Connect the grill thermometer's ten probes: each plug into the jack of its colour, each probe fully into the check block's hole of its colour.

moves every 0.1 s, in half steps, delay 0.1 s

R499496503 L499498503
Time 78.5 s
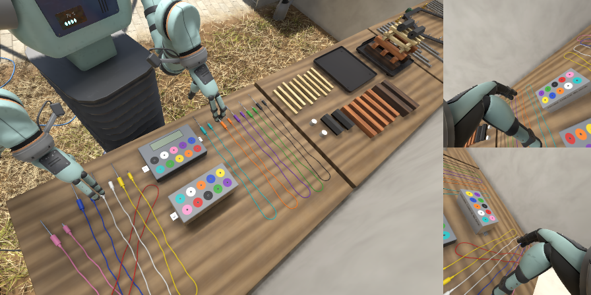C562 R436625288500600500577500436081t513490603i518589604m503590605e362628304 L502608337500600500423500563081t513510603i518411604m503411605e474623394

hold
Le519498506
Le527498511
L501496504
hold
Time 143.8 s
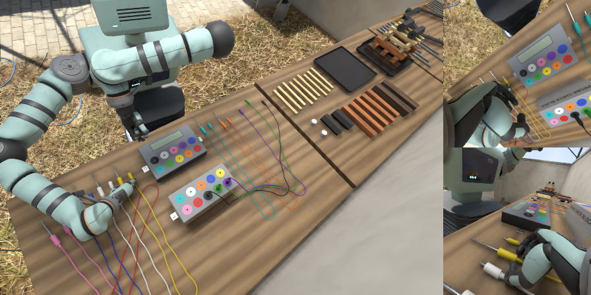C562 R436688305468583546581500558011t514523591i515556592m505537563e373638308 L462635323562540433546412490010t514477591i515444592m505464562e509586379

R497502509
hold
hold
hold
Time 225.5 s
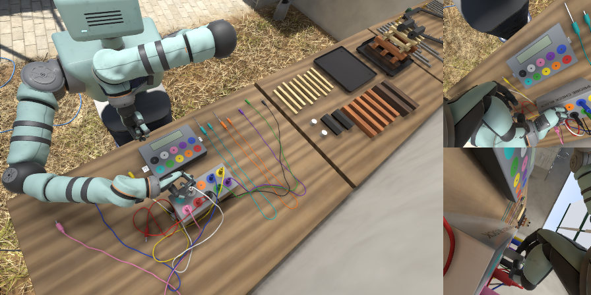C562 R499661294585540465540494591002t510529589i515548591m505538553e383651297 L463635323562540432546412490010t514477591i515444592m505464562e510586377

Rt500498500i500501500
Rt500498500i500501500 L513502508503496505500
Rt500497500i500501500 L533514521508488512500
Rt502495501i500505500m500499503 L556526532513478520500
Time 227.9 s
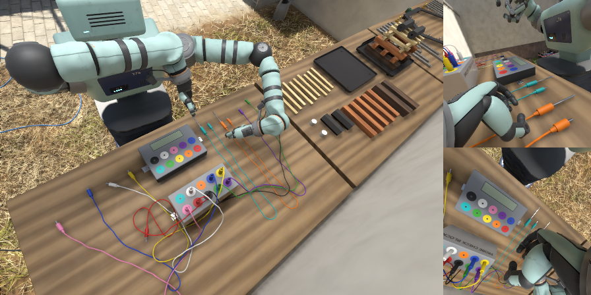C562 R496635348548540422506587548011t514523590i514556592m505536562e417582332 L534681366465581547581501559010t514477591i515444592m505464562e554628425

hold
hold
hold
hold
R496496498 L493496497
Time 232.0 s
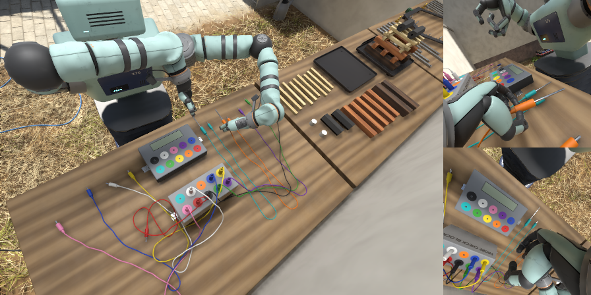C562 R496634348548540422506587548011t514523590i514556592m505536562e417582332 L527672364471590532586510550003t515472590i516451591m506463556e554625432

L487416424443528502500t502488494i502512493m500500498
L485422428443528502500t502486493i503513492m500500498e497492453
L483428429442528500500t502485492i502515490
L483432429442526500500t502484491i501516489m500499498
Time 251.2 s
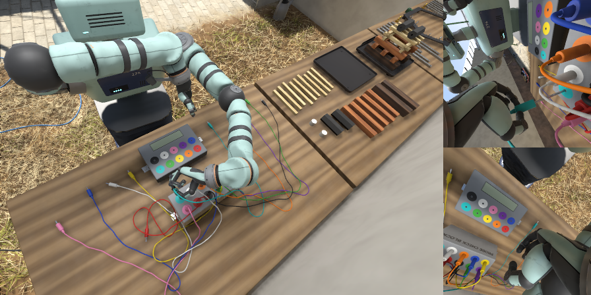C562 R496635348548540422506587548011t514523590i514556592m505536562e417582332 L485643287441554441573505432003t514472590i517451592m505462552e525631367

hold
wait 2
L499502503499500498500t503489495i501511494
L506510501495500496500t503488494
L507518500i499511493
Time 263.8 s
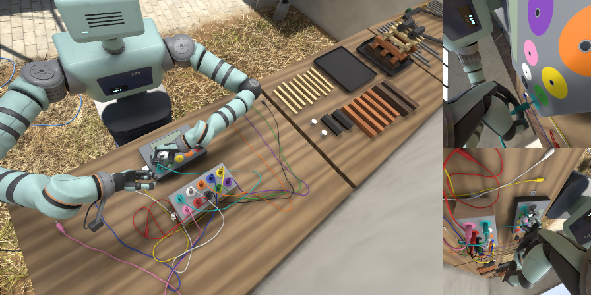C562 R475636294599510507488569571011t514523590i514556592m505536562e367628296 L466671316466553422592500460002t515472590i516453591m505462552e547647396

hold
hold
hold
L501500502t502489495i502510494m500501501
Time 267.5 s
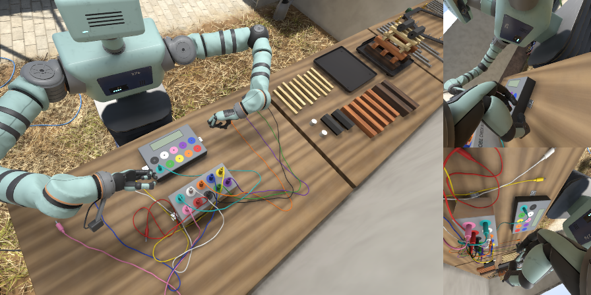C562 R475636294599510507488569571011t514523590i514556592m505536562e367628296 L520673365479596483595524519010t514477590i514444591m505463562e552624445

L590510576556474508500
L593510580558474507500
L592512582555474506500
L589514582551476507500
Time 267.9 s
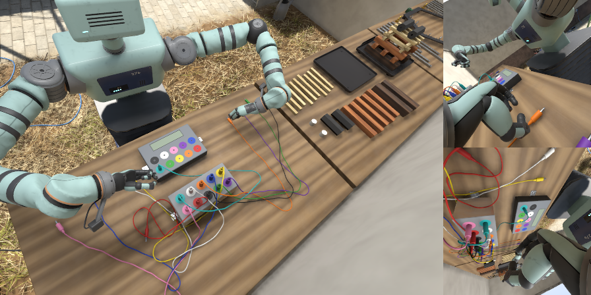C562 R475636294599510507488569571011t514523590i514556592m505536562e367628296 L540676383472594519587517547010t514477590i514444591m505463562e550621449

L587514581547480505500
L583516579541482504500
L563516564528488503500
L541514547516494502500
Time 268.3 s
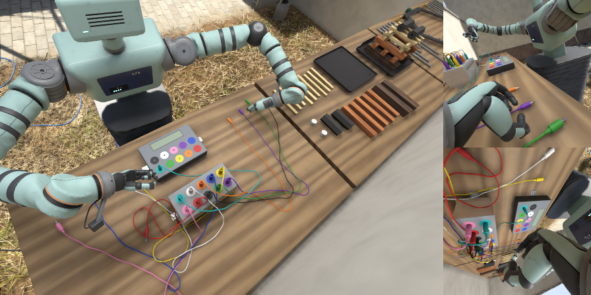C562 R475636294599510507488569571011t514523590i514556592m505536562e367628296 L559679401463583542578503563010t514477590i514444591m505463562e550623449

L520508525507498500500
hold
hold
hold
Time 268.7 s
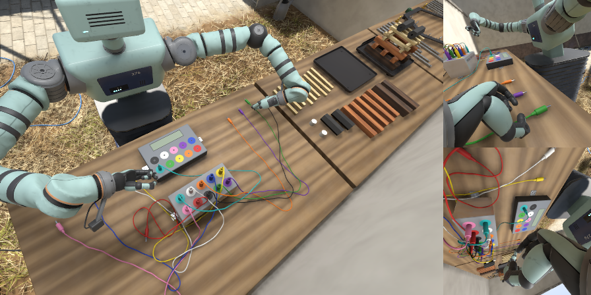C562 R475636294599510507488569571011t514523590i514556592m505536562e367628296 L563681405462581545577500564010t514477590i514444591m505463562e551625448

hold
hold
L496496501
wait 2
L484506516
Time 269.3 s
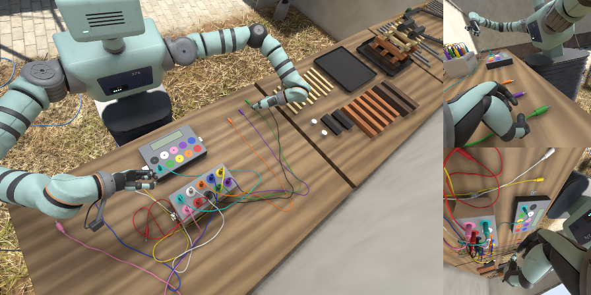C562 R475636294599510507488569571011t514523590i514556592m505536562e367628296 L563681405462581545577500564010t514477590i514444591m505463562e551625448

L471516529500498500500
L468522534
L471528532499498498500
L482526520
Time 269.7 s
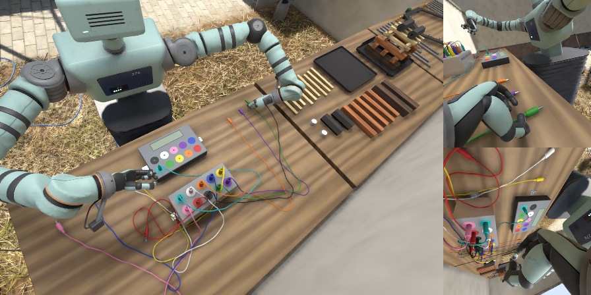C562 R475636294599510507488569571011t514523590i514556592m505536562e367628296 L559685410462581545576500565010t514477590i514444591m505463562e549622452

L491518508
hold
L497500502
hold
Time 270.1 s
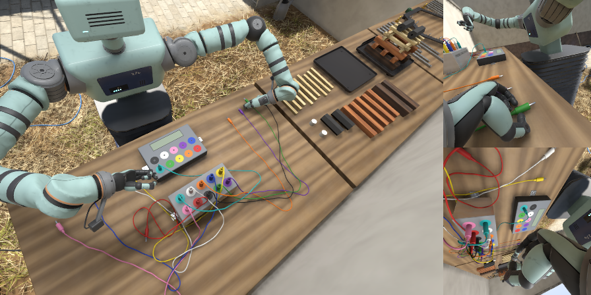C562 R475636294599510507488569571011t514523590i514556592m505536562e367628296 L556689413462581544576500565010t515477590i514444591m505463562e548621453

Li500500501
Lt500498501i500502501
Lt500495501i500504501
L498500501i500504500
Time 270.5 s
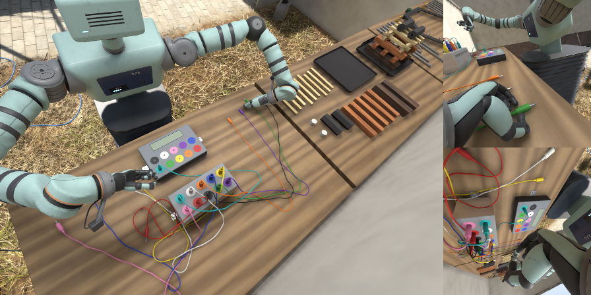C562 R475636294599510507488569571011t514523590i514556592m505536562e367628296 L556689413462581544576500565009t515476590i515445591m505463562e548621454

Li501505500
Li501505500
hold
Lt499503500i499500500
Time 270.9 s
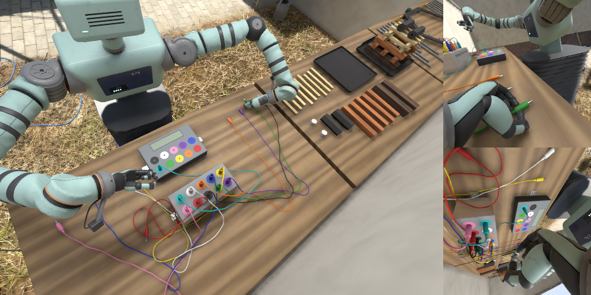C562 R475636294599510507488569571011t514523590i514556592m505536562e367628296 L556689413462581544576500565003t516472591i515450592m505463562e548621453

Lt500496497i501506497m500500499
Lt500489493i502511493m500500497
Lt501484490i503515490
L497494499t501485492i502513492m500500497
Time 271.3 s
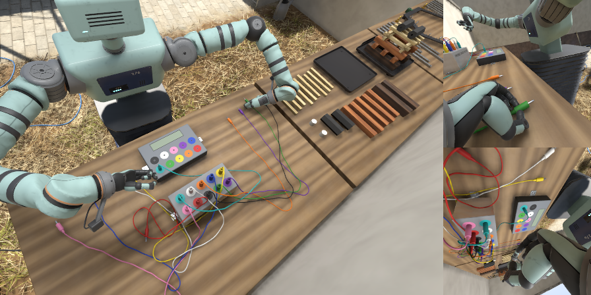C562 R475636294599510507488569571011t514523590i514556592m505536562e367628296 L556690413462581544576500565001t515471589i516452590m505463560e548621453

L493474490497500499500t502484493i503515492m500500497
L486454476493504500500t501489495i501512494
L465450449483510500500t501493497i501508496m500500497
L446454423470518499500t501494498i500507497
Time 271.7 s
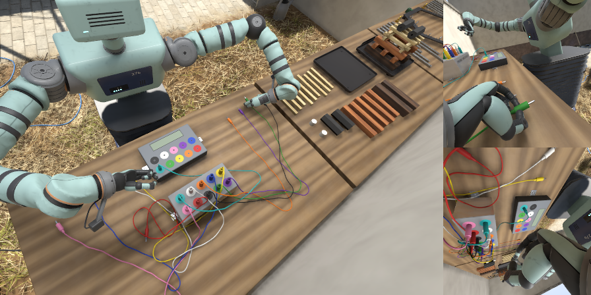C562 R475636294599510507488569571011t514523590i514556592m505536562e367628296 L554684408463583542577503563000t515471589i517452591m505463557e548619454

L433460412460524498500t501493497i499507496m500500498
L429466410453526498500t502491496i500509495m500500498
L426470412448528499500t502489494i502511493m500500498
L426472415448528499500t502487493i502512492e512514475
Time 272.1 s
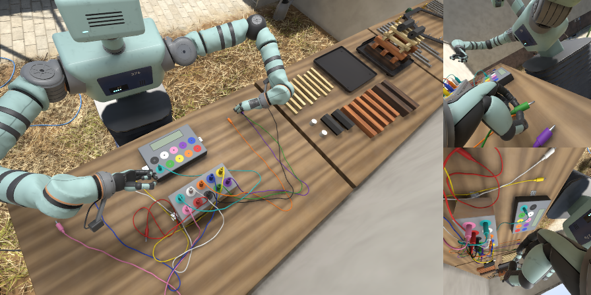C562 R475636294599510507488569571011t514523590i514556592m505536562e367628296 L540676388470593520588518544001t515471590i515453591m505463555e548619452

L428476419446528498500t502485492i503513491m500499498e513514469
L430478422446530498500t503484491i502515490
L431480423447530500500
L432480425447528500500t503483491i503516490
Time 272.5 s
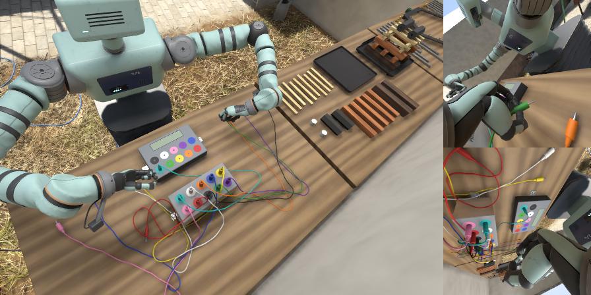C562 R475636294599510507488569571011t514523590i514556592m505536562e367628296 L525672370473596489595528513001t515471590i516453591m505462553e551622447

L431482426446528498500
L428482426446530498500
L427484424447530497500
L424486421447530497500e508540422
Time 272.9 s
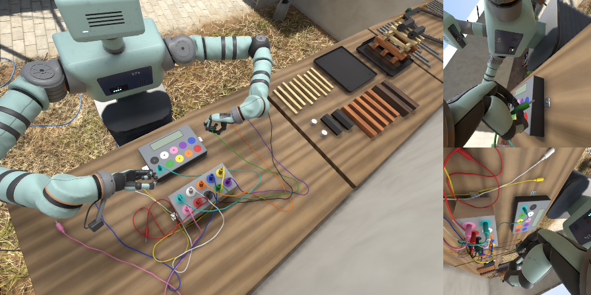C562 R475636294599510507488569571011t514523590i514556592m505536562e367628296 L509668352468586459594526480001t515471590i516453591m505462552e554629436

L420486421447530497500
L416486419448528499500
L413490419451526499500
L412494424456522499500
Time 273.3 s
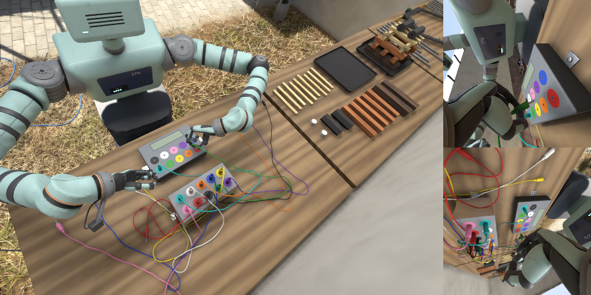C562 R475636294599510507488569571011t514523590i514556592m505536562e367628296 L492665333457566438587512452001t515471590i516453591m505462552e554638418

L417502442468516500500
L428510462480510499500
L456514482
L482516498
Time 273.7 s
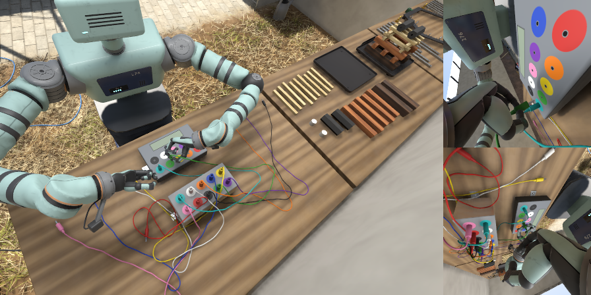C562 R475636294599510507488569571011t514523590i514556592m505536562e367628296 L475666322450553432581501441001t515471590i516453591m505462552e550645401

L495512503t502485492i503515491
L498508501t502489495i502511494
L498504501t501493497i501508496
hold
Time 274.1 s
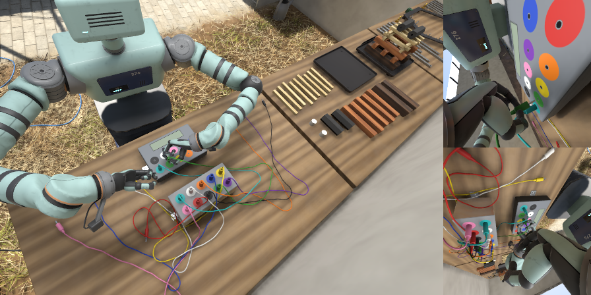C562 R475636294599510507488569571011t514523590i514556592m505536562e367628296 L474669322450553431581500442001t515471590i516453592m505462552e549647400

hold
hold
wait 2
L501496504
hold
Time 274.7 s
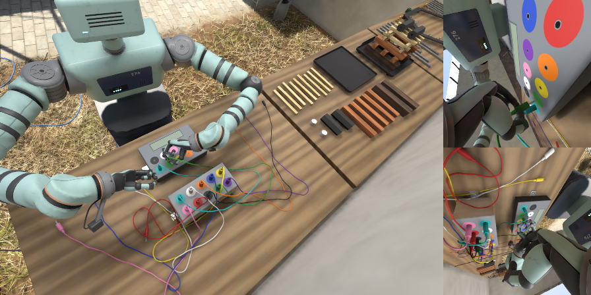C562 R475636294599510507488569571011t514523590i514556592m505536562e367628296 L474669322451553431581500442002t515472590i515453592m505462552e549648400

hold
hold
L498498501497500499500
L499498503496500501500
L499500506494500502500
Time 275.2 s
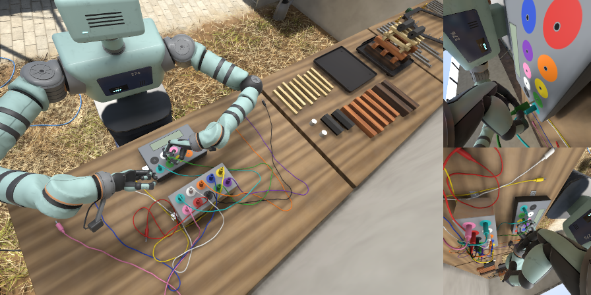C562 R475636294599510507488569571011t514523590i514556592m505536562e367628296 L474669322451552431581500442002t515472590i515453592m505462552e549648401

L499500506491500501500
L501502504493500500500
L499504503
L498506501
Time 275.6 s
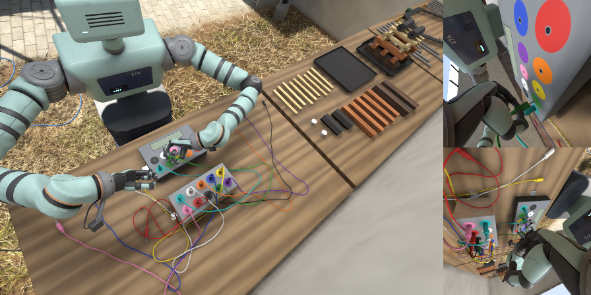C562 R475636294599510507488569571011t514523590i514556592m505536562e367628296 L474670323450548428581497442002t515472590i515453592m505462552e549649402

L498508501
hold
L499500503
Lt502490496i502510494
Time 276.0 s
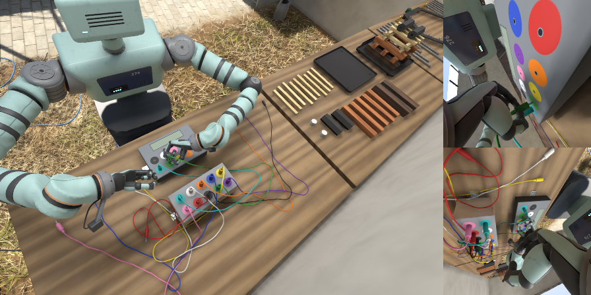C562 R475636294599510507488569571011t514523590i514556592m505536562e367628296 L474672322450548428581497442002t515472590i515453592m505462552e549650402

Lt502488495i502511493
Lt502487493i503513491
L499502498t503481489i503519485
L502504496t504477485i504522481
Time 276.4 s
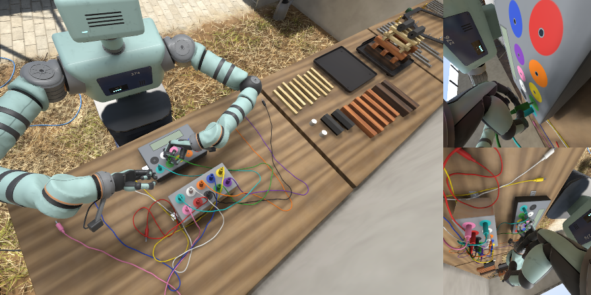C562 R475636294599510507488569571011t514523590i514556592m505536562e367628296 L474672323450549428581497442001t516471590i517453592m505462552e549650402

L502504496
L501506497
L500508500
L501510502t503478486
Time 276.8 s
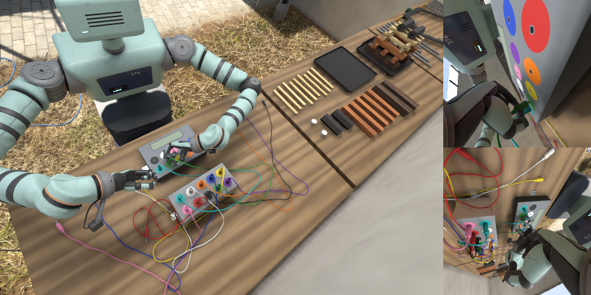C562 R475636294599510507488569571011t514523590i514556592m505536562e367628296 L474673321450548428581497442000t516470589i515453591m505462552e549651402

L503514501
L503514501
L502518499500500500500
L503520498t503478485i505522483
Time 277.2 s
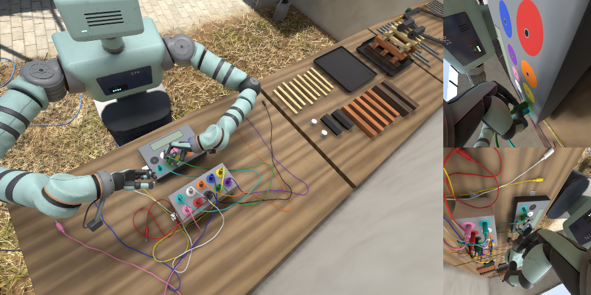C562 R475636294599510507488569571011t514523590i514556592m505536562e367628296 L474674322450548428581497442000t515470589i515452591m505462552e549651402

L504516499
hold
L503514498
L503514498
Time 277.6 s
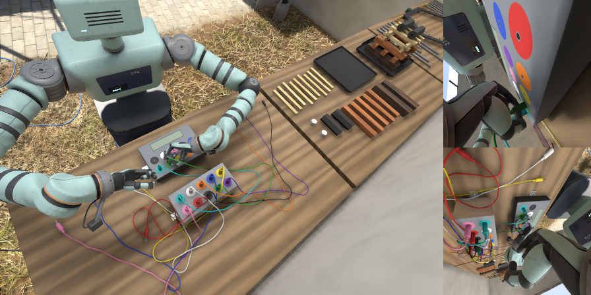C562 R475636294599510507488569571011t514523590i514556592m505536562e367628296 L474675322450548428581497442000t513469588i515451592m505462552e549652402

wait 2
L500506500t504484490i504519487
L498500501t501494498i501508497
Lt500501500i500500501
L501498502t500501500i500499500
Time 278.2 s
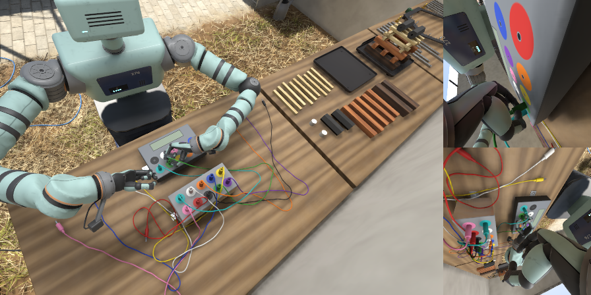C562 R475636294599510507488569571011t514523590i514556592m505536562e367629296 L474675322450549428581498442000t512470589i515451592m505462552e549652402

L507484510t500502500i500499500
L519468524500500500500t500502500i500499499
L543468541513492501500t500505501i500495498m500500502
L565480553530484501500t501505501m500501505
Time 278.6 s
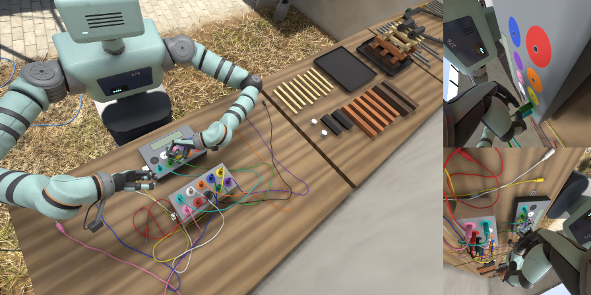C562 R475636293599510507488569571011t514523590i514556592m505536562e367628296 L478671325451550428582499443004t512472589i515449592m505462552e550650405

L570490554543478502500t502504501
L567496549550474502500t502502501i500499500m500500505
L561500543552474501500m500500505
L557502538552472501500m500500505
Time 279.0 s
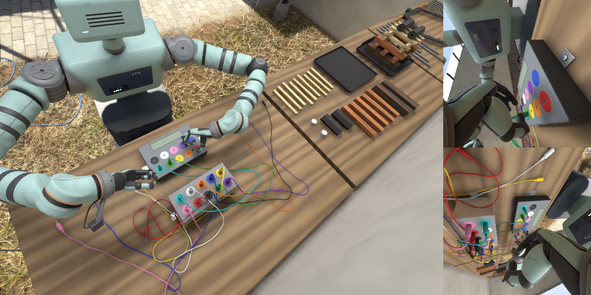C562 R475636294599510507488569571011t514523590i514556592m505536562e367628296 L494671337462571441591516461010t514476590i515444591m505463558e554641419

L555502535553472503500
L552504535554472502500
L551504536553472500500
L551504536552472501500
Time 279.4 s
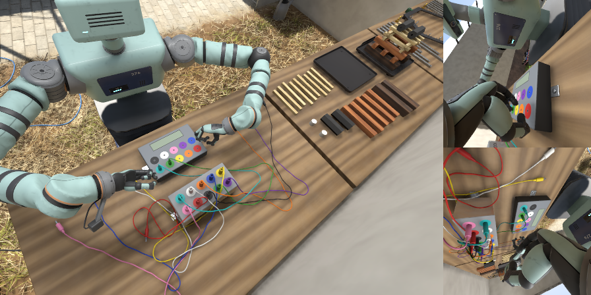C562 R475636294599510507488569571011t514523590i514556592m505536562e367628296 L506673345471590467596527490010t514476590i515444591m505463562e555634426

L550506534552474501500
L551508536552474501500
L552508535552472501500
L554508536553472500500
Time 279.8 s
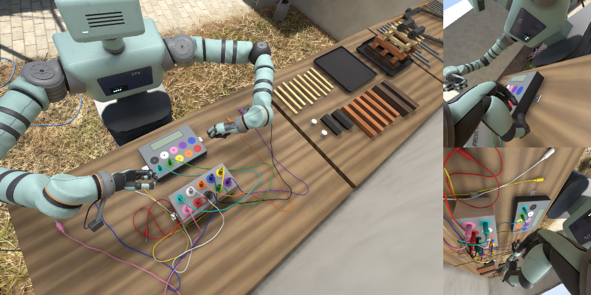C562 R475636294599510507488569571011t514523590i514556592m505536562e367628296 L518675354473596498594526522010t514476590i515444591m505463562e554630429

L556510539553472500500
L557510541552472501500
L559512544552474501500
L561516548547476502500
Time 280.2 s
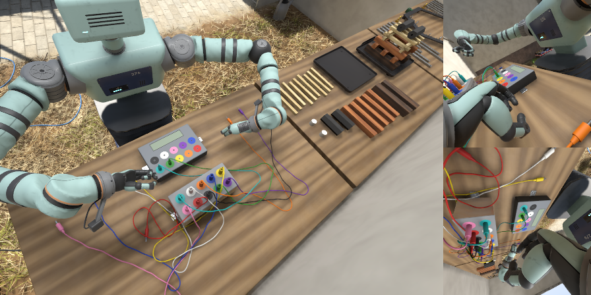C562 R475636294599510507488569571011t514523590i514556592m505536562e367628296 L532677364469590531586513550010t514476590i515444591m505463562e554629430

L551518543533484499500
L535516534519492499500
L516510520
L503502508502500499500
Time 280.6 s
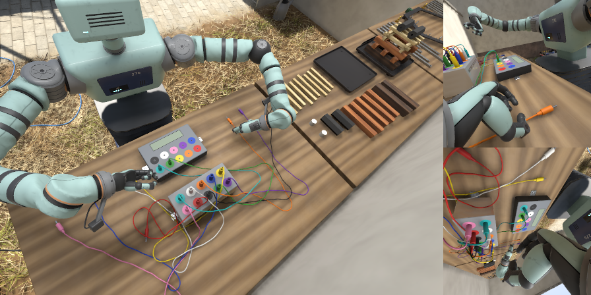C562 R475636294599510507488569571011t514523590i514556592m505536562e367628296 L542681372464581546579501561010t514476590i515444591m505463562e554629431

hold
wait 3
L496496501
L494496499
hold
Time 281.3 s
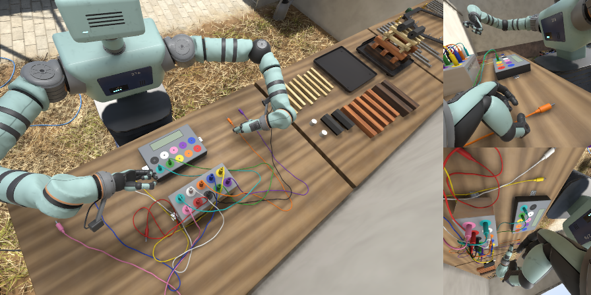C562 R475636294599510507488569571011t514523590i514556592m505536562e367628296 L542681373464581546580500561010t514476590i515444591m505463562e554629431

hold
L498498501
hold
L491502511
L476510526500502500500
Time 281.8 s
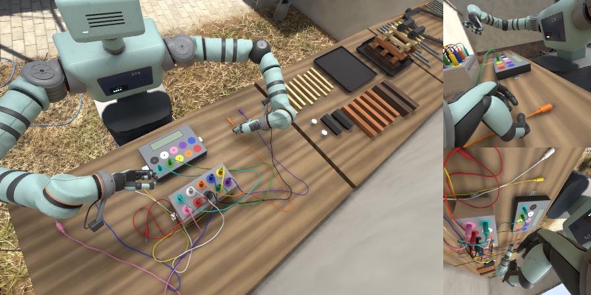C562 R475636294599510507488569571011t514523590i514556592m505536562e367628296 L542682372464581546580500561010t514476590i515444591m505463562e554630431

L468518539500504500500
L467524544
L471526536500502500500
L484524518
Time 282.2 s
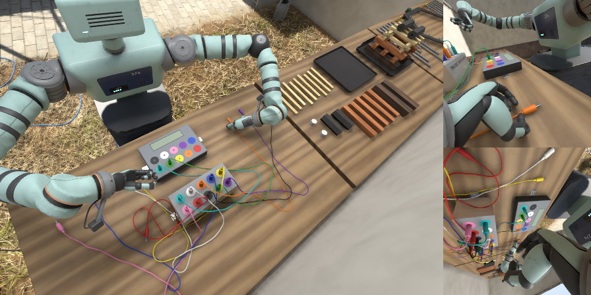C562 R475636294599510507488569571011t514523590i514556592m505536562e367628296 L535687381465581547581500559010t514476590i515444591m505463562e554628438

L493516507
hold
Lt499501501
Li499500501
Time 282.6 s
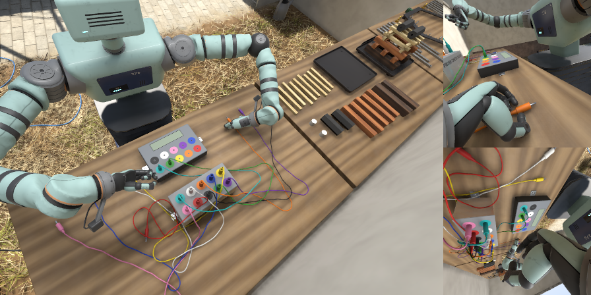C562 R475636294599510507488569571011t514523590i514556592m505536562e367628296 L534689382465581547581500559010t515477590i515445591m505463562e553629439

hold
Lt500496501i500504501
hold
Li501505500
Lt499497500i500505500
Li500505500
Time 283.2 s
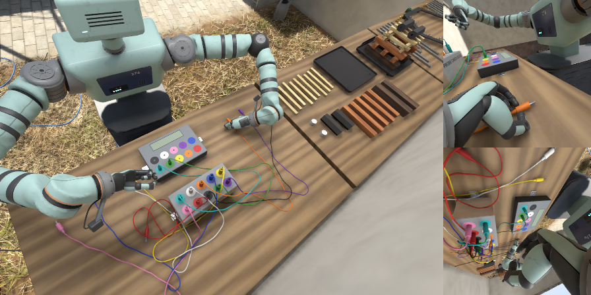C562 R475636294599510507488569571011t514523590i514556592m505536562e367628296 L534689382465581547581500559005t516474591i515449591m505463562e553629439

Lt499500500i500504500
Lt499500499i500502499
Lt500492496i502508496m500500498
Lt501485492i503513492m500500497
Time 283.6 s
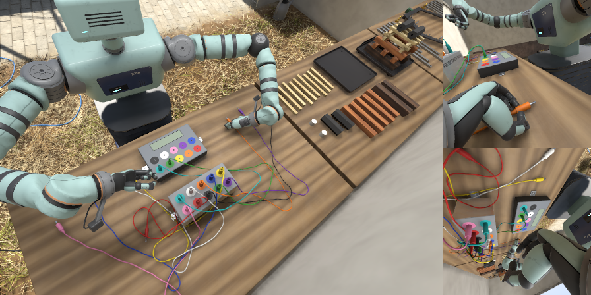C562 R475636294599510507488569571011t514523590i514556592m505536562e367628296 L534689382465581547581500559004t516473590i515452591m505463562e553629439

L499502503t501484491i503514491
L498492501t501483491i503515491m500500497
L499476496
L492460481490504500500t502485493i503514492m500500497
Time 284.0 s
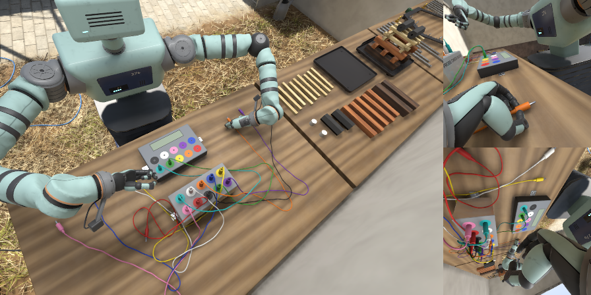C562 R475636294599510507488569571011t514523590i514556592m505536562e367628296 L534689382465581547581500559001t515472589i516453591m505463559e553628439

L481450462473512496500t501489495i502510494e501486487
L471450450461518495500t500493497i501507496m500500497
L463456445451522495500t501492496
L461466447448524494500t501490495i501509494m500500498
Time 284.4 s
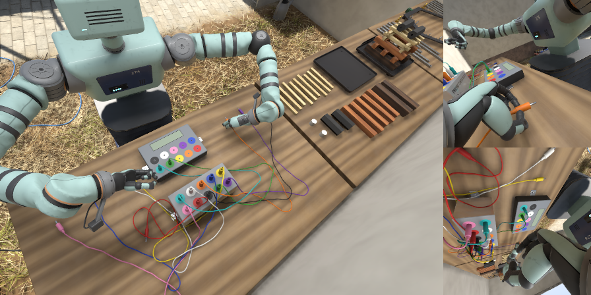C562 R475636294599510507488569571011t514523590i514556592m505536562e367628296 L530679372472591531587511549001t515472590i516453591m505463556e553625438

L462470451447526493500t502488494i503511493m500500498
L462474455445524494500t502487493i503512492
L462476458446524495500t502485492i503514491m500499498
L463478460446524495500t502483491i503515490m500499499
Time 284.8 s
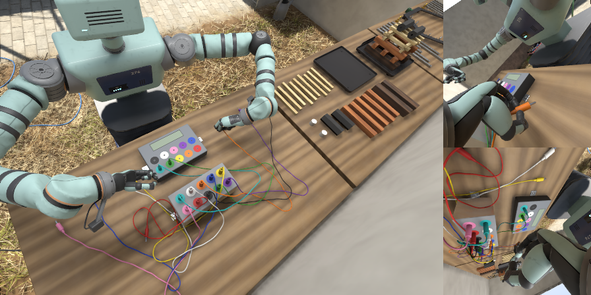C562 R475636294599510507488569571011t514523590i514556592m505536562e367628296 L522674360479598496595521524001t515472590i515453591m505463553e553625437

L461480461446524495500
L460480459446526495500t503482490i504517489
L460482459447524493500e504510481
L459482460447524493500
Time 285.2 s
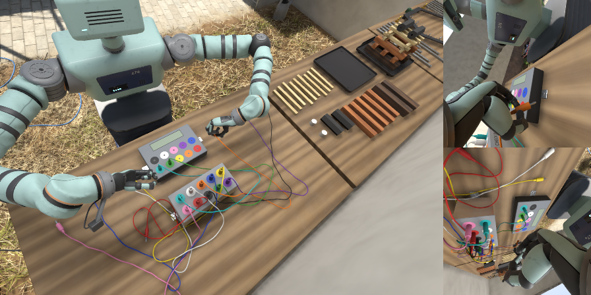C562 R475636294599510507488569571011t514523590i514556592m505536562e367628296 L514669350479589461598521495001t515471590i516453592m505462553e554627435

L455482458446524495500
L449484457446524495500
L442486457445524494500
L440492461453522495500
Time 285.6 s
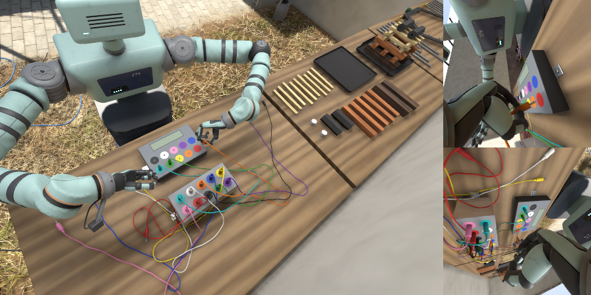C562 R475636294599510507488569571011t514523590i514556592m505536562e367628296 L503666339472568432595510470001t516471590i515453592m505462552e554630431

L435504472468516495500
L447512485482508498500
L472516497
L492516503498500501500t502484491i504515489
